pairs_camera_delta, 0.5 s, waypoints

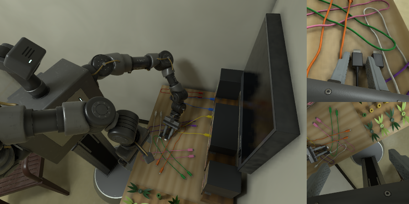R -52 189 641, 13 58 80, -55 72 -43, 110. L 89 221 1156, -35 92 19, -82 -39 42, 31. Base. Camera 1084, -13 -58 -80

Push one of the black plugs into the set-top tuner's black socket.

R: position x=+0 y=+0 z=+0 | L: position x=+0 y=+0 z=+0 rotation rx=+0.6 ry=+0.3 rz=+0.3 grip=-31 | base forward=+0 left=+0 turn_left=-0.1
